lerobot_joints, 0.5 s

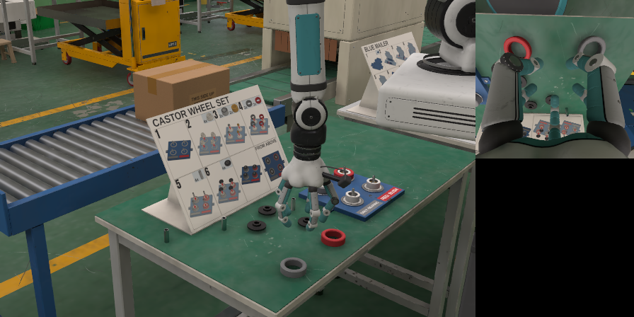R joints -28 48 137 3 -5 3, 319 137 91, 0 -1 -100, 93 37 0, 69, tips 0 -43 147, 40 -13 146, 25 34 147, -25 35 147, -41 -13 146. Torso joints 876. Base. Camera -46 1240 722, 40 -83 -39, -90 -44 1
{"j1.pos": -27.8, "j2.pos": 48.2, "j3.pos": 136.9, "j4.pos": 3.0, "j5.pos": -5.0, "j6.pos": 3.0, "grip.pos": 44, "thumb_x.pos": 0.0, "thumb_y.pos": -42.6, "thumb_z.pos": 146.7, "index_x.pos": 40.3, "index_y.pos": -13.2, "index_z.pos": 146.2, "middle_x.pos": 25.2, "middle_y.pos": 34.5, "middle_z.pos": 147.1, "ring_x.pos": -24.9, "ring_y.pos": 34.6, "ring_z.pos": 147.0, "little_x.pos": -40.6, "little_y.pos": -13.4, "little_z.pos": 146.4, "t1.pos": 876.1, "forward.pos": 0.0, "left.pos": 0.0, "turn_left.pos": 0.0}

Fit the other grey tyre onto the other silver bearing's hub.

{"j1.pos": -42.1, "j2.pos": 53.3, "j3.pos": 128.7, "j4.pos": -1.1, "j5.pos": -2.1, "j6.pos": 21.3, "grip.pos": 44, "thumb_x.pos": 0.0, "thumb_y.pos": -42.1, "thumb_z.pos": 146.7, "index_x.pos": 40.4, "index_y.pos": -13.2, "index_z.pos": 146.1, "middle_x.pos": 26.1, "middle_y.pos": 34.8, "middle_z.pos": 147.0, "ring_x.pos": -24.9, "ring_y.pos": 34.7, "ring_z.pos": 146.9, "little_x.pos": -40.7, "little_y.pos": -13.4, "little_z.pos": 146.3, "t1.pos": 876.1, "forward.pos": -0.1, "left.pos": 0.2, "turn_left.pos": 0.0}
